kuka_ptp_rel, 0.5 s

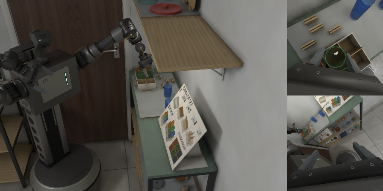R joints 134 46 -49 143 -70 39 13, 290 -134 1203, 36 58 -73, 55 -77 -34, 110. L joints 135 32 101 109 64 8 -50, 340 664 913, 44 1 -90, 4 -100 0, 66. Torso joints 613. Base. Camera 1446 -754 1964, -52 63 -57, 77 64 0

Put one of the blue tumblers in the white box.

R: PTP_REL {A1 0.05, A2 0.23, A3 0.14, A4 0.12, A5 0.10, A6 0.18, A7 0.08}
L: PTP_REL {A1 2.37, A2 -1.41, A3 -3.22, A4 1.11, A5 1.22, A6 2.30, A7 -0.44}
L: GRIP(80.3)
